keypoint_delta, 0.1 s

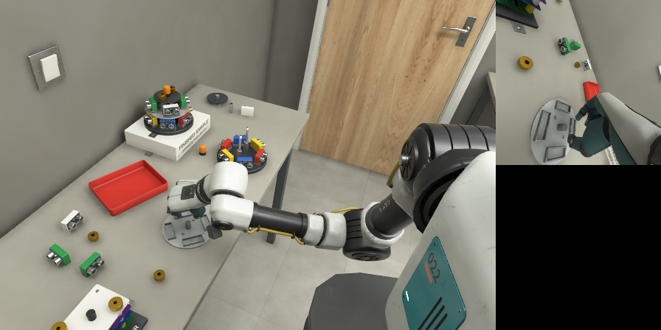R -103 676 628, 2 91 41, -100 0 5, 17, tips 15 25 124, 16 69 125, 7 43 74, -10 40 66, -21 39 60. Base. Camera 737, 5 63 78, 100 -7 0

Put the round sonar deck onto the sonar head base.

R500505498506499504497499504t500500500i500500500m500500500r500500500l500500500 B500500500
